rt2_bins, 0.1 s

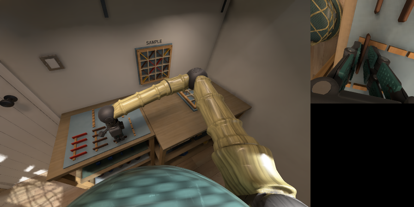R 472 182 839, 0 0 -100, 95 32 0, 17. Base. Camera 132 -9 1456, 71 -8 -70, -11 -99 0

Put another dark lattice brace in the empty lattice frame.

0 127 128 128 128 128 128 255 128 128 128
